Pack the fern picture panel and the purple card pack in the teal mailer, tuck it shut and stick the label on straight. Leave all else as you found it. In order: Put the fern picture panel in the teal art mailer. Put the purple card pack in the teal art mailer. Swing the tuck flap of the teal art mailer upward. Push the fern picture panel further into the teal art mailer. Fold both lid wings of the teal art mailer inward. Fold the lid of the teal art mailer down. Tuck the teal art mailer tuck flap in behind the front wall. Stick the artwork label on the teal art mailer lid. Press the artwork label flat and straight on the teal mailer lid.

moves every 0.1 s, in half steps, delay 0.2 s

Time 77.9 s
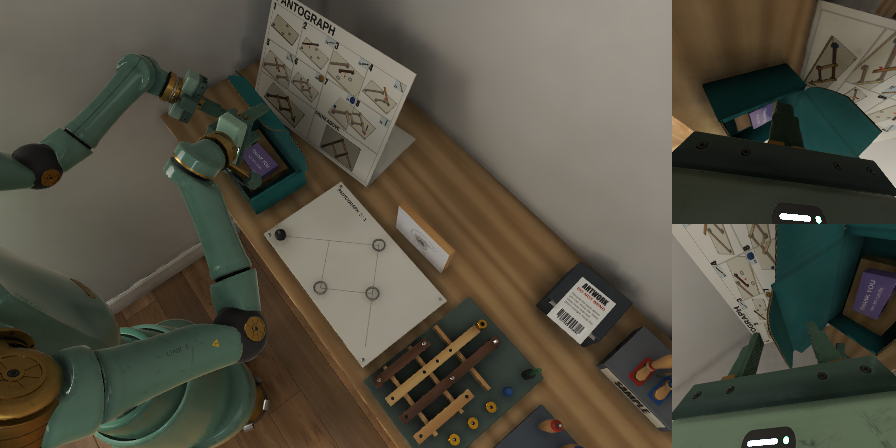C565 R451681393536549580456584469073e452680284 L422711427574567496561435545000e338683371

R503528436486508508500 L474432490513492494531
R504532444487508506504 L475440487513492494532
R504530455489508505500 L477450488512494497500
R502524469493506503500 L482462493510494498500
R501514482 L489478496
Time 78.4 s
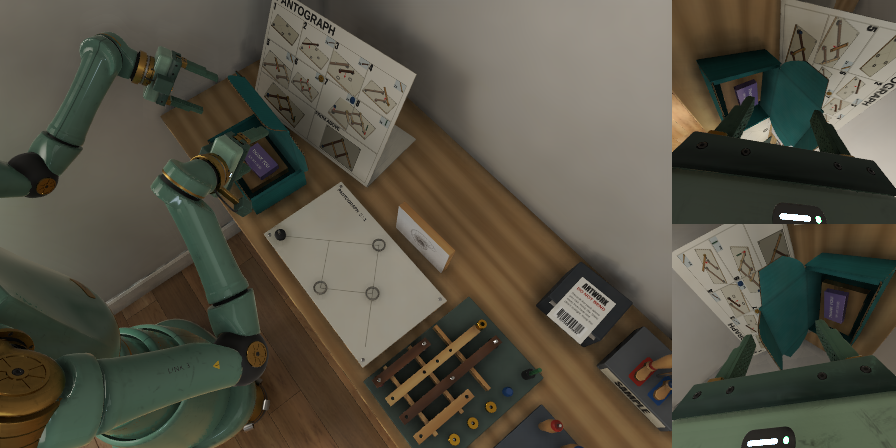C565 R450686376536560571447576462084e452684275 L415692425576564509555428541084e333687367

hold
hold
hold
R505516502500498504485 L506518493501498506485e510502489
R509534507499496507460 L516542487501494517460
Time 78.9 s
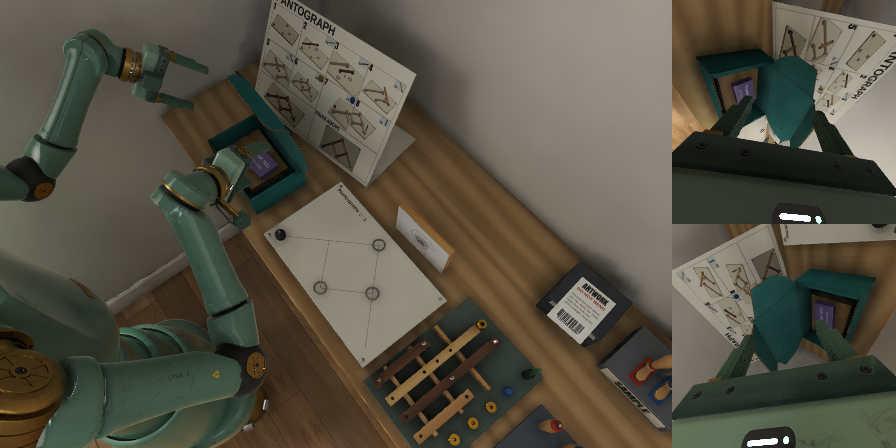C565 R451689373537562569446575461084e452685273 L414688424577563513554426540084e332688366

R515548509500496509473 L527564477499488529460
R518556512501494513473 L532580473498486536460
R518562512501494513500 L533588470498484540460
R516564513499494513483 L535590470500484539460
R512562512500494511500 L533586481499490529500
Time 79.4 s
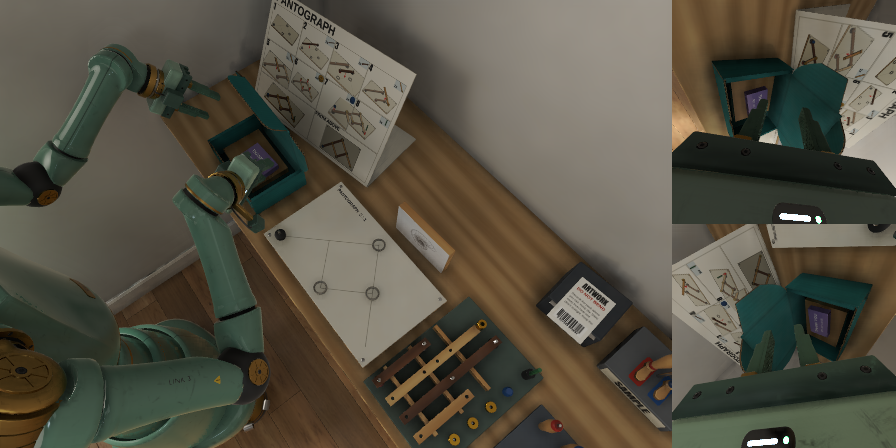C565 R455700376529565570441570459017e454684269 L420704419559579518566441546024e340687362

R508560514501494508500 L531578495499494518500
R499558513 L528570503501496508500
R492550512 L524562509
R492538508501500502500 L517548508500500500500
R494528502 L509532505
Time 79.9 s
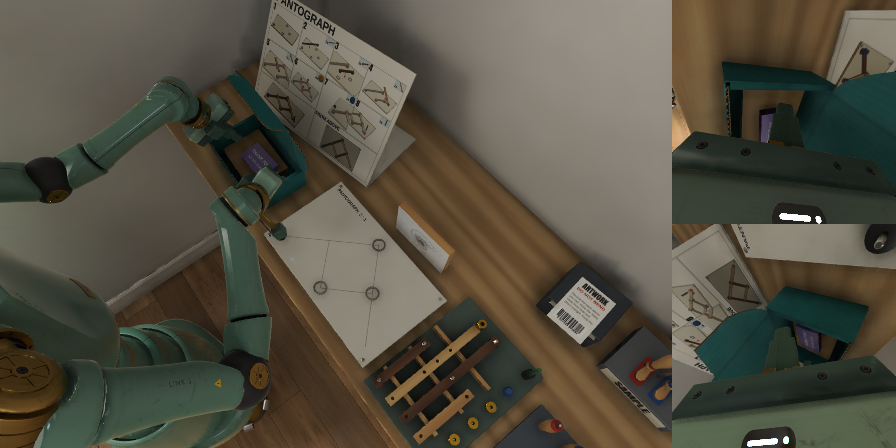C565 R457718380521567571438565456000e452686269 L429726417540589522573454552000e348682364

R497516499 L507518497
R499510498 L509506490
L511508484
L511508484
L510508483
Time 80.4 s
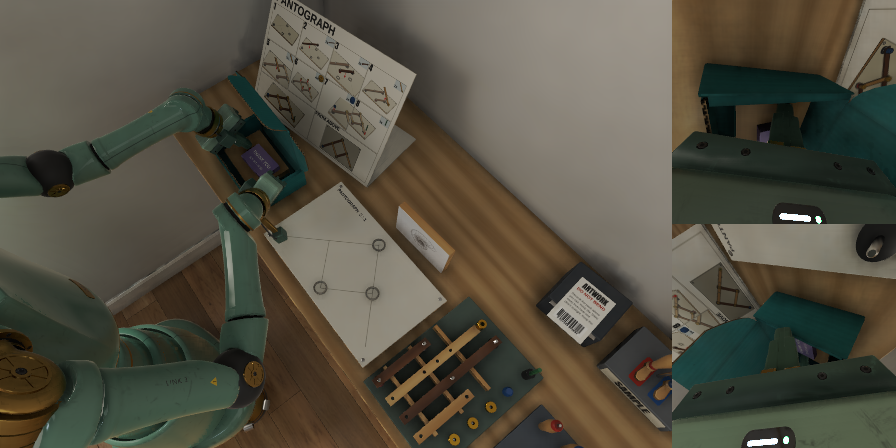C565 R456722381521566572438566458000e451686269 L432732417540589522573454551000e350680364

R499508498 L509506485
R499504498 L503498492
R499496498 L497484497
R501472497 L484456498
R502442495497500499513 L469430498499500498500
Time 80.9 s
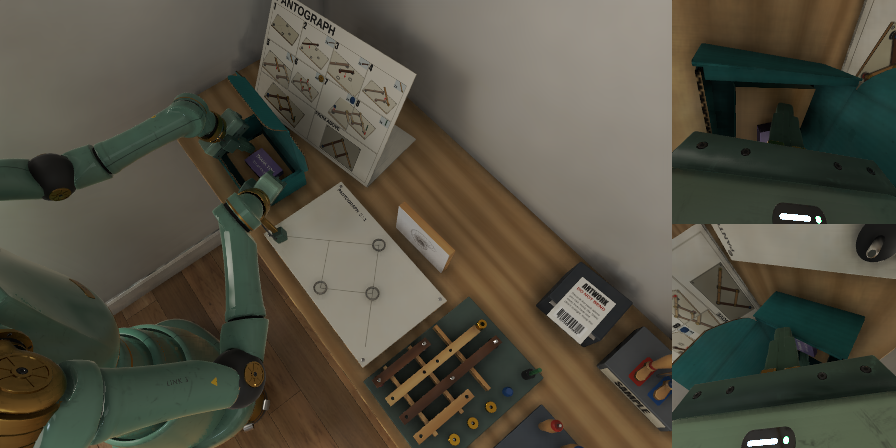C565 R456722381521567572438566457000e451686269 L434732414540589522573454551000e350681362

R499420487498502496500 L459414500499502494500e478524485
R495412485500504496534 L453408507500506489540e477522488
R492424482500506491500 L457408521500510476540
R486438482499506487527 L460410533499514463540
R482444484499508487500 L459414537500518459530
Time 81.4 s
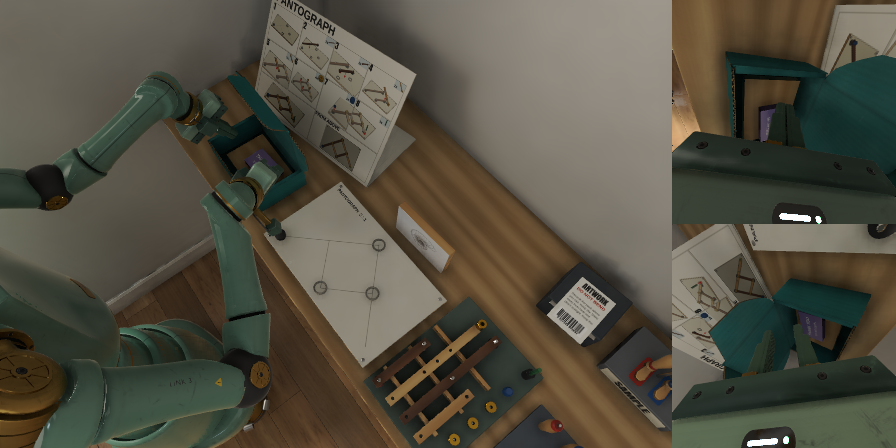C565 R456704378524567571439567458040e455684269 L425711415547586521570449549030e343687360

R482448484501508487517 L463418536502518460529
R485456485502506488500 L473434527502512469500
R488466488500506491500 L480452520501508478500
R494480492 L490474511501506487500
hold
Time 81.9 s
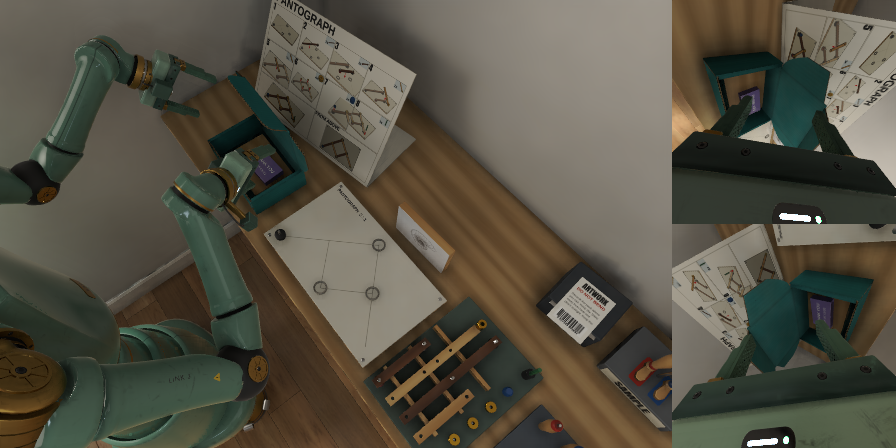C565 R451691373536563569444574461084e452685273 L415690423574565513556428540084e333688366

R500500500499500498500
R500500500 L499498498
R502498499499500498504 L501496502500500500504e507498497
R517490504494498492500 L509490516510502502500
R536480508488496483508 L520482531520504506508
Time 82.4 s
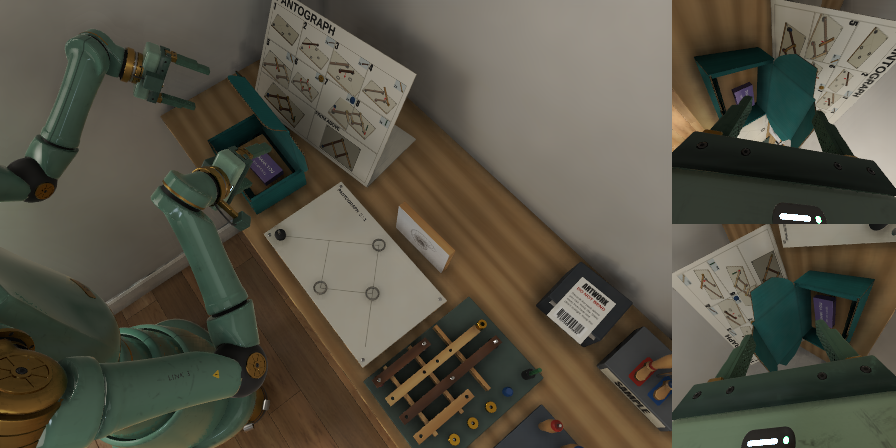C565 R451689373538563568446575462085e452685273 L414688424577562512554425539085e333688366

R558470514482494473500 L530474550531506511500
R575464517477492467506 L541466563540506511506
R583466525476492465500 L550466570543506509500
R583476531479494468500 L557474567541506508500
R574498540488496477500 L564496553528504503500
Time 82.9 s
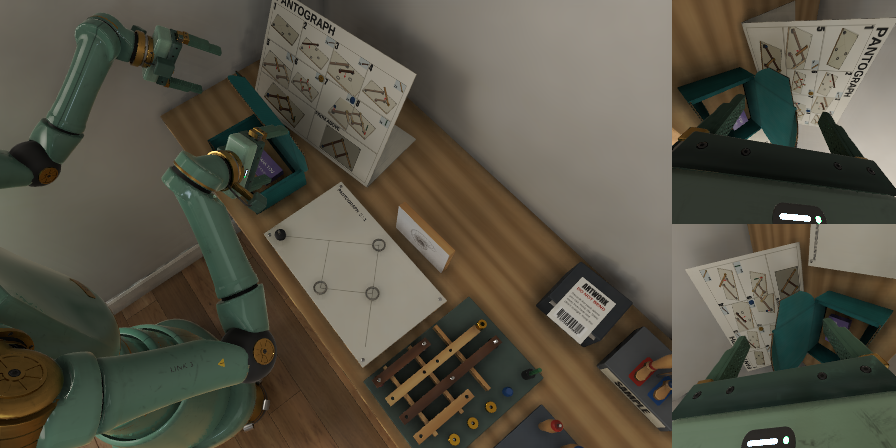C565 R466682377549563561465577447102e459675281 L423682436573563525561423516102e340678375

R562518547498498486500 L568518540516502497500
R550528550502500490500 L565528529509500496500
R537530545504500494496 L556530519505498496496
R507522527 L530522500503498497500
R482512508502500499496 L503510481503500497496
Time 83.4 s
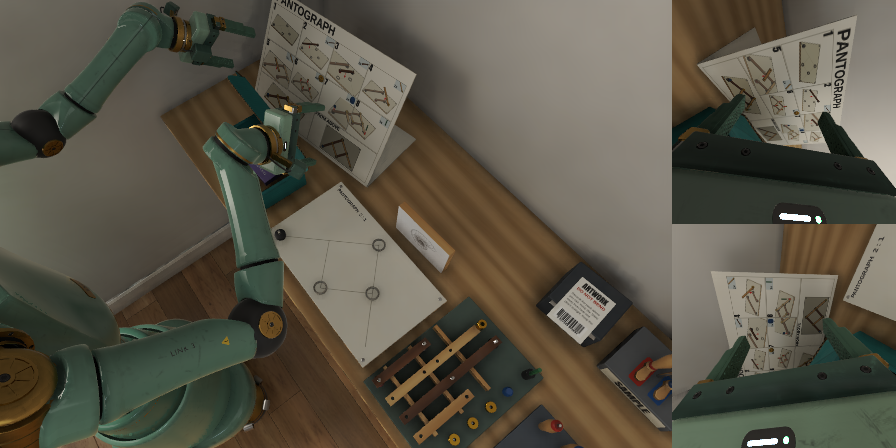C565 R484685389558559557480578441099e461668288 L441684449574559534563422499102e350664380

R469506494 L484506472
R466504487502500499494 L477504473500498500494e483540477
R463506485 L476508471
R456508489503502503489e490514498 L480508465497498499488
R451512493503506503500e481518506 L480512459497494497500
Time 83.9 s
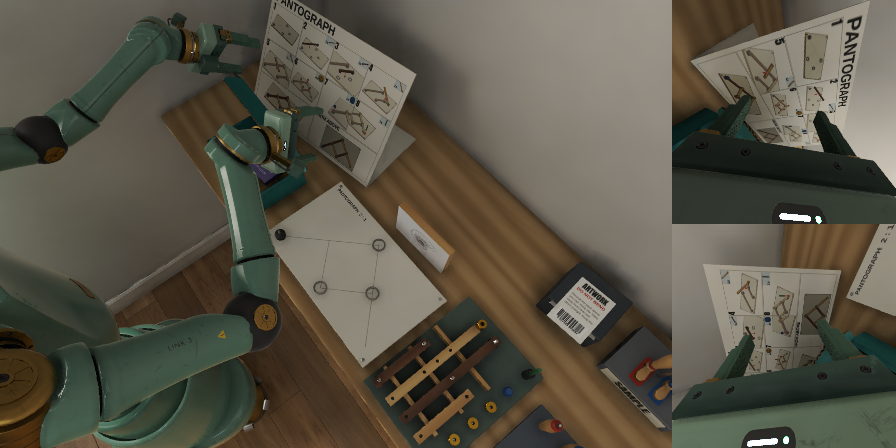C565 R479688389559557557481578441088e459672287 L439687444574557536562422498089e346673375

R444514501504510505487 L487512451496490495487
R450520500502516504500 L487518455497484497500
R456518504501522502495 L491520458497480499495
R463518510503524501500 L498518461497476499500
R468514512503522501500 L504514470497478499500
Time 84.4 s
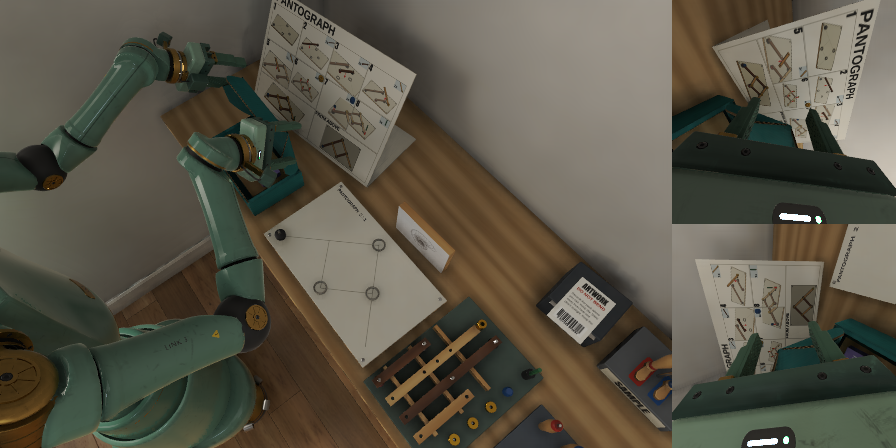C565 R467691387564557551475578443060e450677292 L433690434570557542561421504060e342684365

R482508508500514500500 L505506482498486501500
R493504503500506500500
hold
R498500501
hold
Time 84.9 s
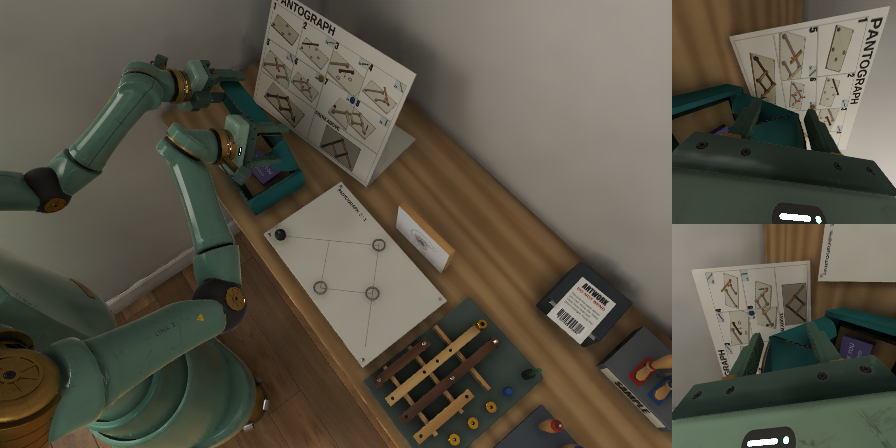C565 R462693388570557543468579447060e443679297 L433693429564558551560421513060e344687359

hold
R488504497503506501494 L493504488499492498495
R476510491503510503491 L484510479498486496491
R470516487 L479516476
R469524485 L477524477
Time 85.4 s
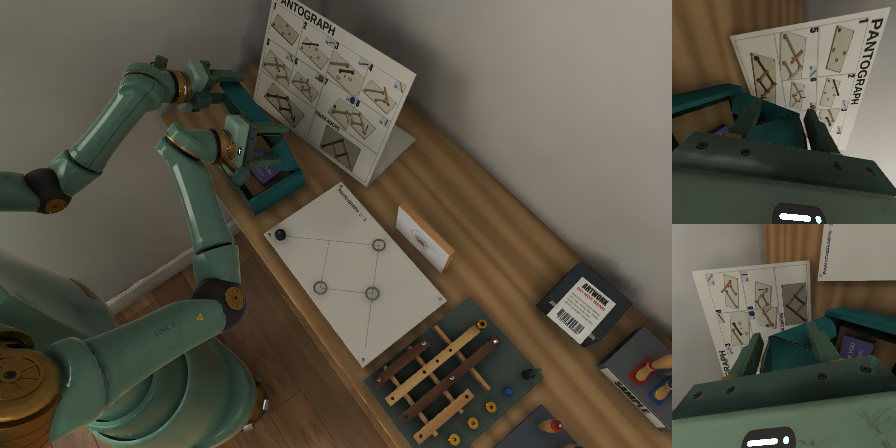C565 R461694388571557541466579449052e440680297 L432693428563557553559421516052e344689355

R470530487500494500500 L477532477498506501500e473520479
R473536488500488500493 L478536479498512501494e468520486
R477538486501484502500 L479538483497516499500
R481542486501482502494 L483542486499518498494
R484538487501480497500 L482538488503522497500
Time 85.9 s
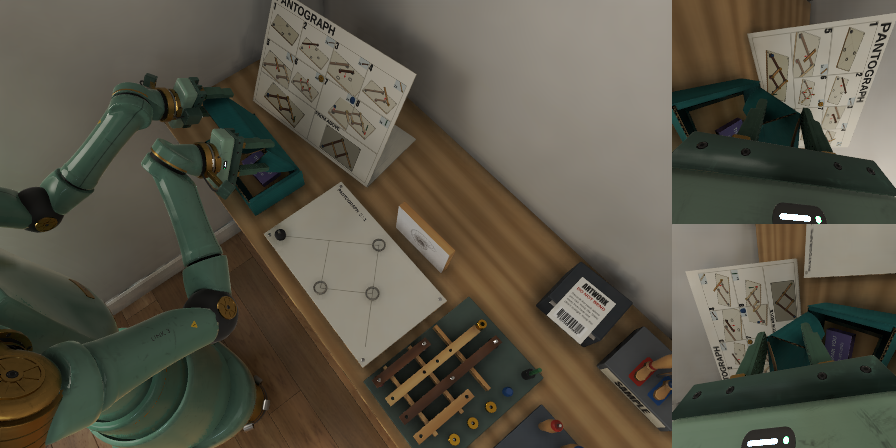C565 R453700384570556545469580449045e439685291 L425699422565556551558420514046e335694351

R484536487499476492492 L482536488508524499492
R485532487494472485500 L481532491516528502500
R489524485489470479500e536486478 L482526495524530505500
R491516489485474476500 L485516496527526508500
R494508492484480479500 L488506497526520509508
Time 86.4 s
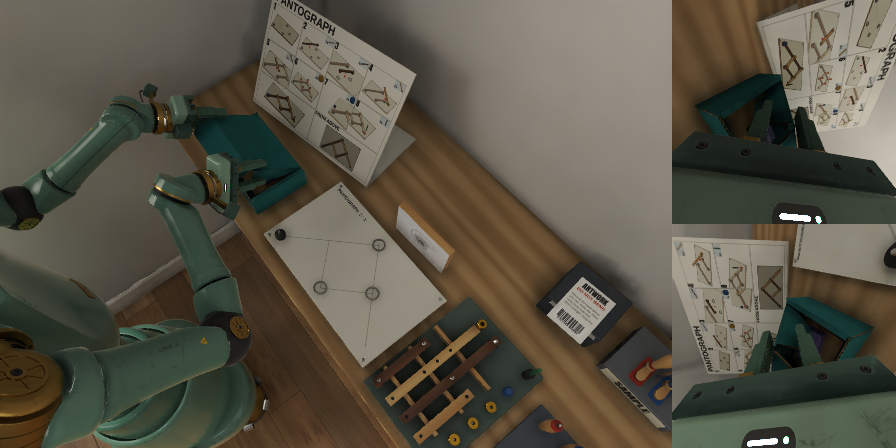C565 R449710380562552558488580441033e447684283 L420709419576552540559420493033e319696357

R495502493488488488500 L485494506515512504500
R498500496496494495500 L482482519505504502503
R499500498499498498500 L475464524494498501500e492490521
L469448524481492502500e500488524
L473440507467486504500e514488522
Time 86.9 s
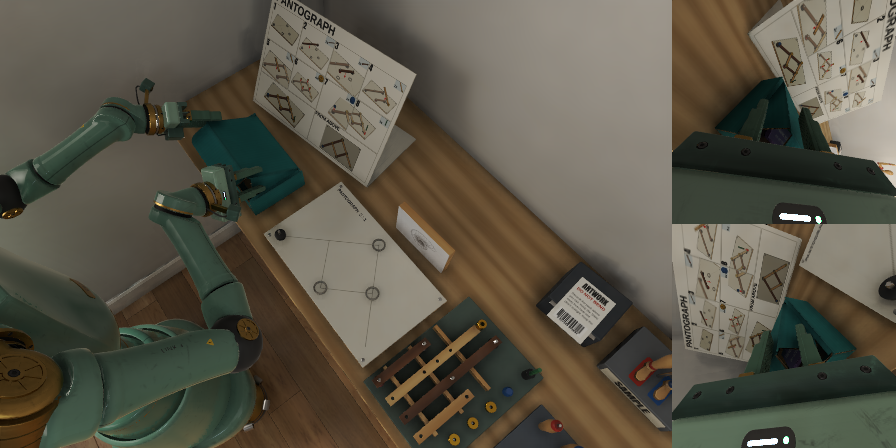C565 R448711379561550562507575434032e450683282 L416708421578550538561425474044e313694362

L481440486457480506500e530488518
L495452463453478507500e544492507
L508466442453478507506e552494495
L526488423459480507500e556502478
L542508410466484506504e555508461
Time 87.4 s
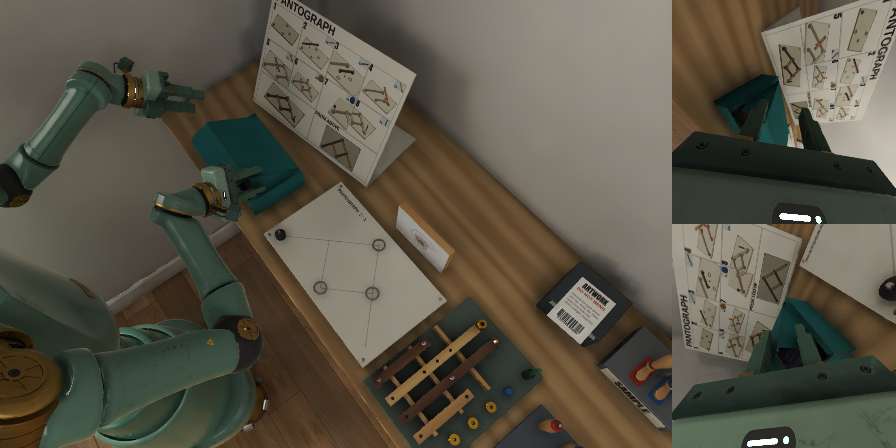C565 R448711379561550561506574433032e450683282 L411694418570565529565425511044e321692365

L548516405469486505500e554510453
L546516410473488503500e548506451
L534514428477490503500e538504457
L525508448484494503500
L513504470492498501500
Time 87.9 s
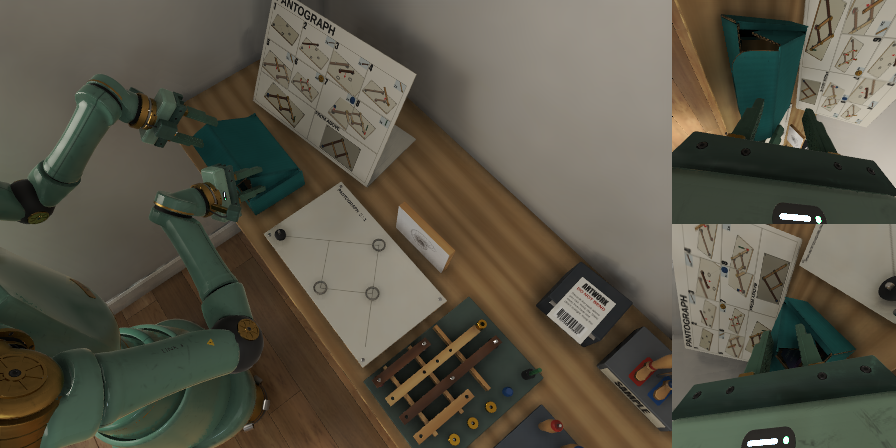C565 R448711379561550561506574433032e450683282 L422696395564575518564435542054e334694353

hold
hold
L498500501500500500500
L500502500500500500495
L500518500
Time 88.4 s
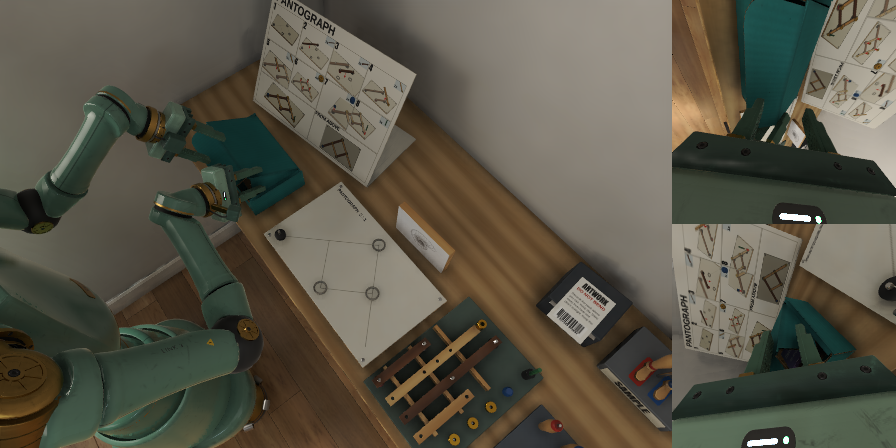C565 R448711379561550561506574433032e450683282 L424697390563576515563438546054e336694351

L503534501500498500500
L505532502
R503500497500500500504 L506520504
R508496488502500506500
R515492478504502514494 L500502500
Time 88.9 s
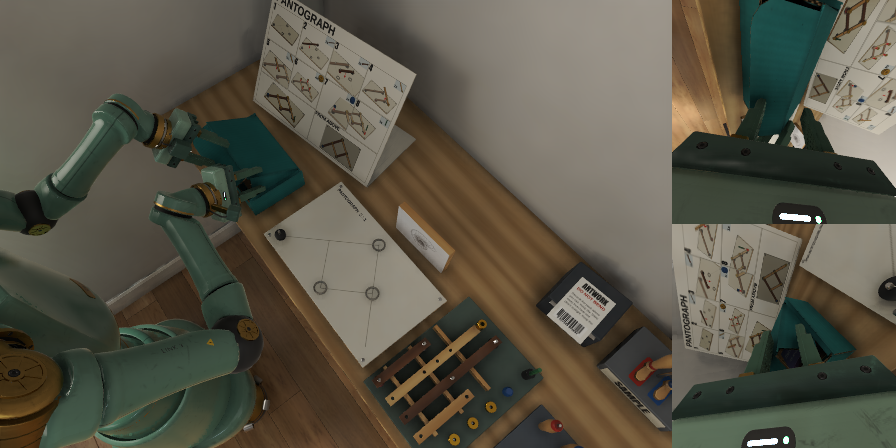C565 R448711378561550561506574433036e450683282 L426703390563576515563438547049e334695351

R518496472508504529500 L500500500
R522504475513508545488
R520510491516510552500
R517516510517510554481e525486478
R517518519518510556500
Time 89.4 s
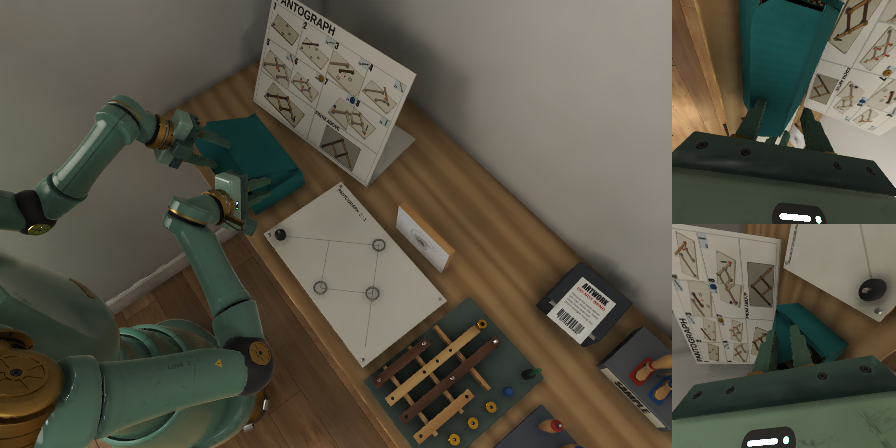C565 R453712373547561564479578441018e456682272 L426704390563576515563438547049e334695351

R515518520518508556500
R509522520514506548500
R502526521510506537500
R496530517506502519500
R494532511502500506500
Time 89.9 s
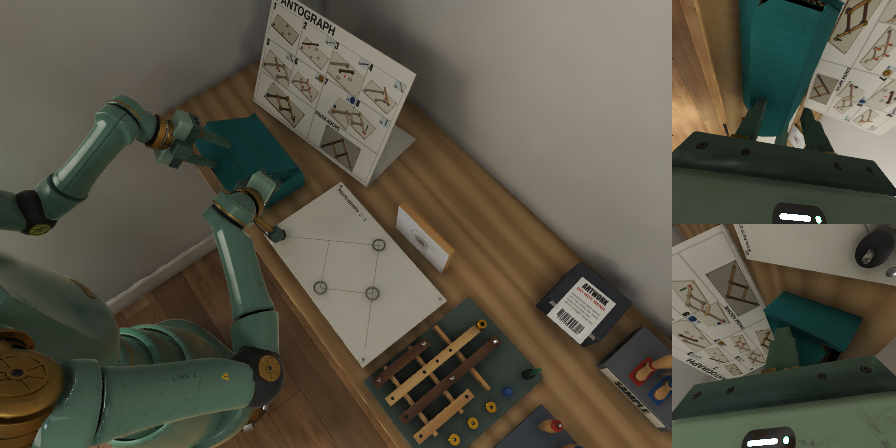C565 R456718379522567570440566455000e459680269 L426704390563576515563438547049e334695351

R495526504 L501500502
R498516501 L503504503
L513512510
L522520516
L528526518
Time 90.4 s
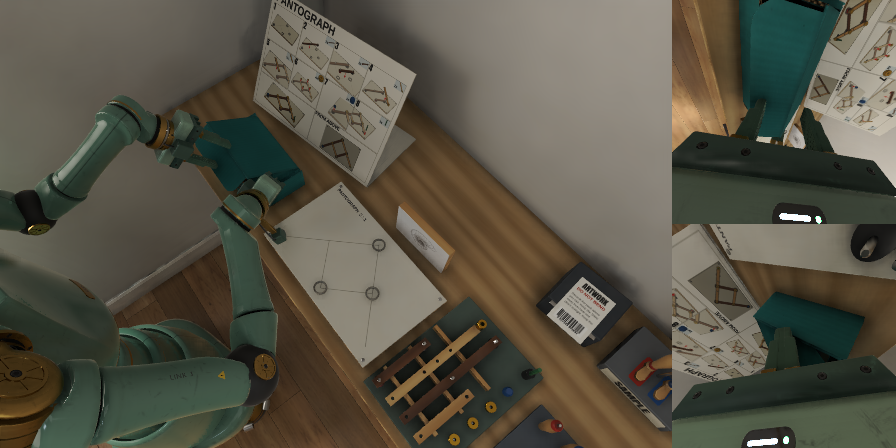C565 R455722380521566572438566457000e458681270 L427705391563576515563438547049e334695352

L526528519
L519532514
L509536507
L503536503
L501532502
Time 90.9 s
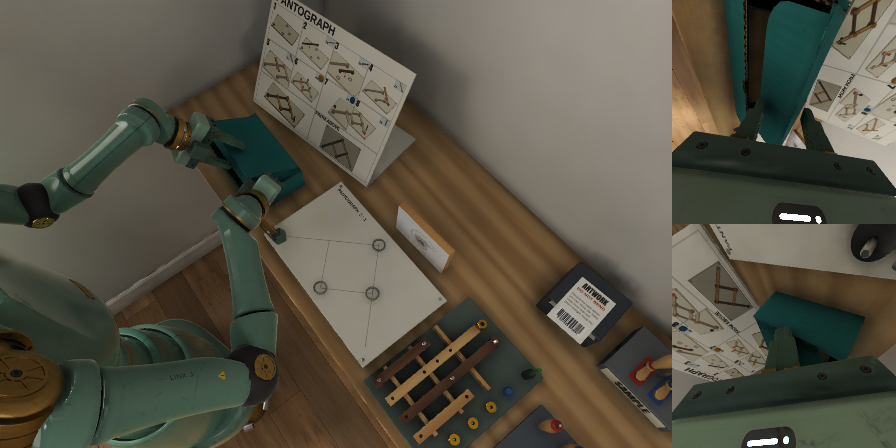C565 R455722380521566572438566457000e458681270 L432713394563576515563439547049e336693354

L500524500499500503500
L497514499496500506493
L491504493489500516500
L484498489482500523513e532486499
R499514498 L484502487485500520500
